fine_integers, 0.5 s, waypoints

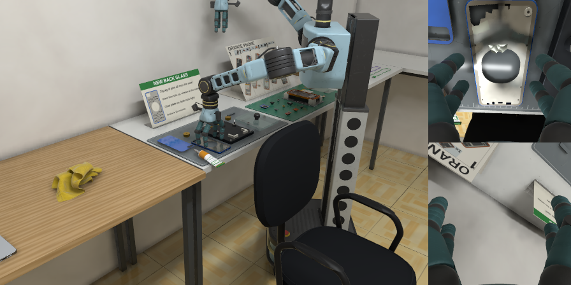R 501 -269 366, 0 0 -100, 0 100 0, 112, tips 19 -66 131, 19 66 131, -19 66 131, -19 -66 131. L 483 319 32, 0 0 -100, -55 -83 0, 79, tips 19 48 132, 19 -47 132, -19 -47 132, -19 47 132. Base. Camera 301 1733 685, 11 -90 -43, -99 -12 0
50143,-26881,36639,8,-31400,6,11170,1860,-6584,13116,1857,6569,13122,-1857,6569,13122,-1857,-6568,13122,48288,31892,3167,-30062,9081,-19,7883,1856,4776,13202,1857,-4727,13213,-1857,-4728,13213,-1857,4656,13194,0,0,0

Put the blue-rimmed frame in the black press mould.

50146,-26956,36599,8,-31405,3,11170,1860,-6583,13117,1857,6567,13123,-1857,6567,13123,-1857,-6567,13123,48195,31900,1290,-30065,9065,-68,8139,1856,4778,13112,1857,-4675,13116,-1857,-4668,13115,-1857,4754,13091,13,7,0
